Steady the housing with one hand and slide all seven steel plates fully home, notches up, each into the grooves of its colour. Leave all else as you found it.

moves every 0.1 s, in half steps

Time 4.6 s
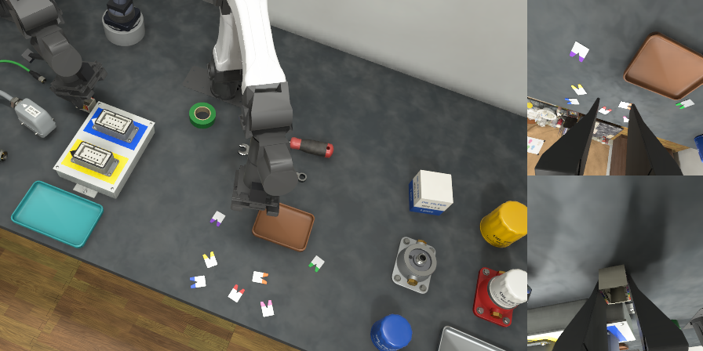C562 R424748419542589482542498591026 L518729349495592461599500487035

hold
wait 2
R494480500
R493452504501504504500
R503416501501512502500
R527392493497520499500
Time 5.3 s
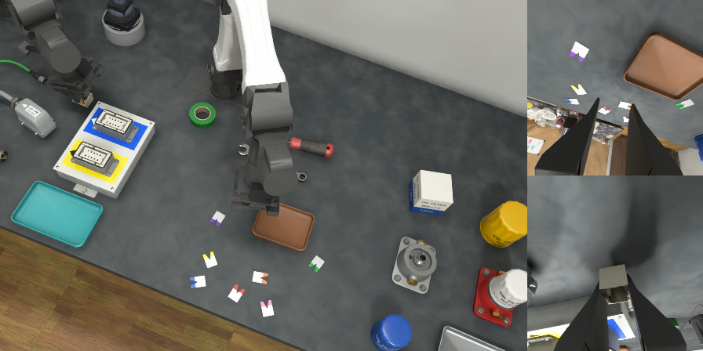C562 R423742421538591484545496589026 L518729349495592461599500487035

R572404483497528499500
R610430477501534502500
R632470466503532503500
R632502460503528503500
R634528459501524502500
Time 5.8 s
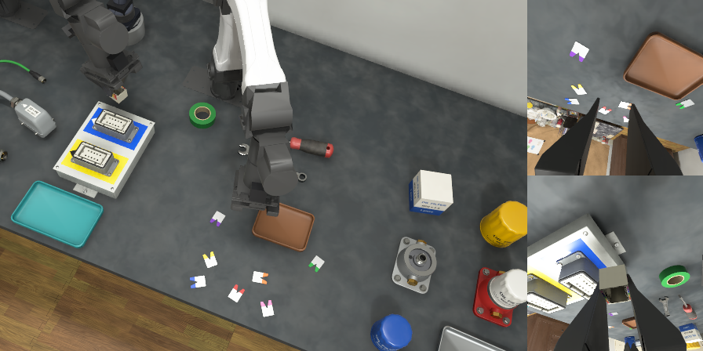C562 R449727413535590475565496576026 L518729349495592461599500487035

R635544461499522498500
R610564476499516498500
R577578490499510498500
R537576503501506502500
R512560505
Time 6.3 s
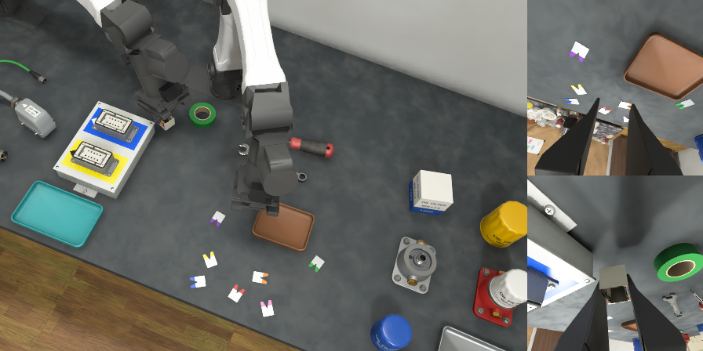C562 R472740407535588469573494568026 L518729349495592461599500487035

R497544505
R493532504
R497520503
R501518502499502503500
R496522499
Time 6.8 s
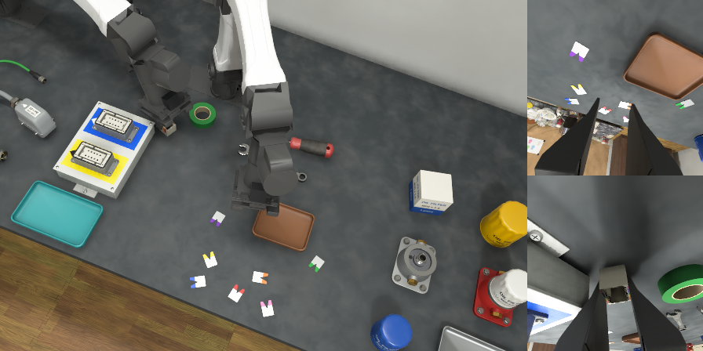C562 R472747408534589470574494568026 L518729349495592461599500487035

R494528500
R492534501502502506500
R490540501
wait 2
R490540503502502508513
hold
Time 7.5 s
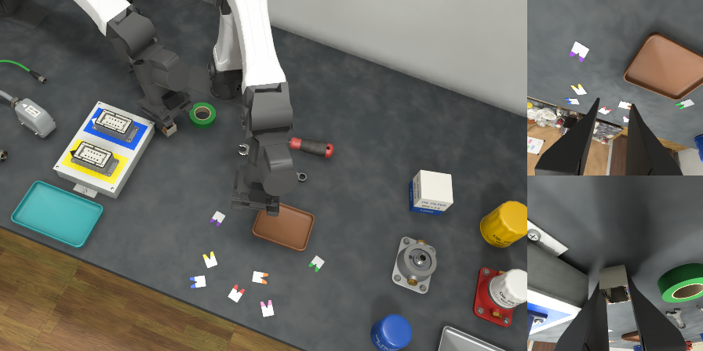C562 R473747409536589470573493568032 L518729349495592461599500487035

hold
hold
R484526488500504506512
R493486483496504501500
R490442470489506497500
